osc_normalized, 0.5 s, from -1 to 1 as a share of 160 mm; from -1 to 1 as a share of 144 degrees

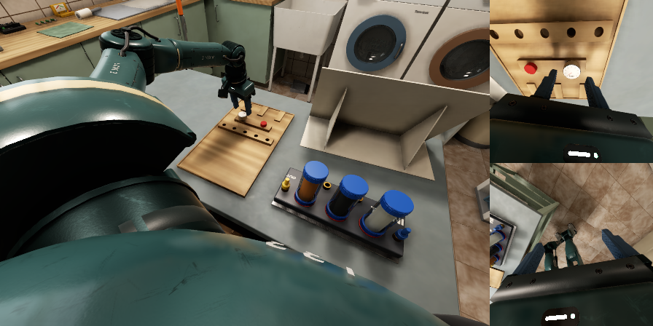R 327 -336 294, 1 -1 -100, -38 -92 1, 110. L 501 569 69, 19 2 -98, -12 99 0, 54. Base. Head 50 49. Camera 80 59 522, 42 50 -76, 76 -65 0

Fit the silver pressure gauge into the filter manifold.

[0.000, 0.000, 0.000, 0.000, 0.000, 0.000, -1.00, 0.008, 0.002, -0.075, 0.000, 0.000, 0.000, 0.02, 0.000, 0.000, 0.000, 0.000, 0.000]
